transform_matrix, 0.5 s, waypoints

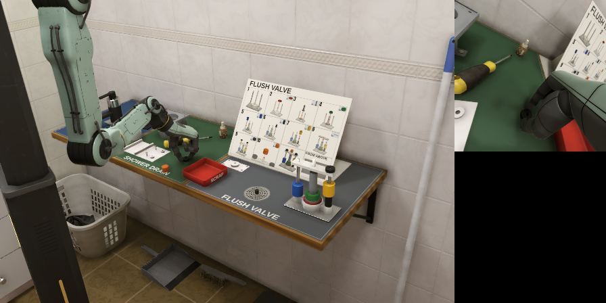R 449 200 20, 0 0 -100, 99 -16 0, 11, tips 19 34 149, 21 74 150, 8 53 83, -13 48 74. Base. Camera -185 -1135 802, 46 75 -47, 84 -55 -6
matrix: 0.155 0.988 0.003 0.449 0.988 -0.155 0.004 0.200 0.004 0.003 -1.000 0.020; gripper: 0.011; thumb: 0.019 0.034 0.149; index: 0.021 0.074 0.150; middle: 0.008 0.053 0.083; ring: -0.013 0.048 0.074
base: 0.000 0.000 0.000

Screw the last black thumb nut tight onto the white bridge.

matrix: 0.074 0.997 0.003 0.462 0.997 -0.074 0.004 0.160 0.004 0.003 -1.000 0.074; gripper: 0.000; thumb: 0.021 0.044 0.146; index: 0.022 0.064 0.147; middle: 0.008 0.053 0.077; ring: -0.013 0.050 0.069
